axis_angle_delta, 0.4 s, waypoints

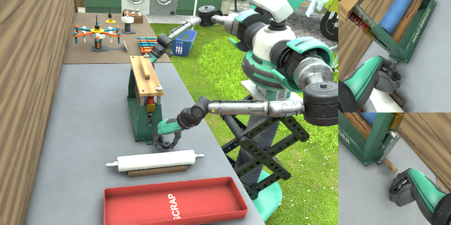R 535 -284 29, -1 0 -100, 97 25 0, 23, tips 15 28 124, 21 65 125, 4 67 125, -13 60 121, -28 63 110. L 533 236 33, 0 0 -100, -83 56 0, 24, tips 15 -29 124, 21 -69 125, 4 -68 125, -12 -64 122, -28 -66 109. Base. Camera 741 958 664, -23 -80 -55, -97 22 8

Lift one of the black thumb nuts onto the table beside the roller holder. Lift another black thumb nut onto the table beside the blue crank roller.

right position: 0.1 -0.1 -1.4; rotation: -0.21 -0.68 -0.71 0.1; gripper: 0.8; thumb: 0.0 0.4 0.0; index: 0.0 -0.2 0.0; middle: 0.0 -0.3 -0.1; ring: 0.0 0.0 0.0; little: 0.0 0.1 0.0
left position: -0.1 0.0 -1.5; rotation: 1.00 0.02 0.08 0.5; gripper: 1.0; thumb: 0.0 -0.5 -0.1; index: 0.0 0.2 -0.1; middle: 0.0 0.4 -0.1; little: 0.0 0.0 0.0
base: 0.0 0.0 0.0
